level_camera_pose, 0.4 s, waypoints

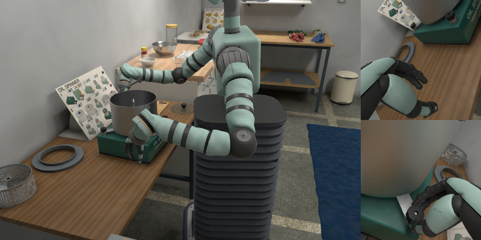R -278 631 1426, 27 95 -12, -52 4 -85, 18, tips 7 23 104, 21 53 105, 6 55 105. L -164 591 916, 0 100 0, 68 0 -73, 33, tips 12 -17 105, 20 -62 105, 5 -62 105. Base. Camera 1501, 0 43 90, 100 1 0
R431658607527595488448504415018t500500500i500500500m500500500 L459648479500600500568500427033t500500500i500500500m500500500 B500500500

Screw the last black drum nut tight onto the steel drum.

R430658607523595480426504433004t511523492i498488496m499489495 Lt500501500
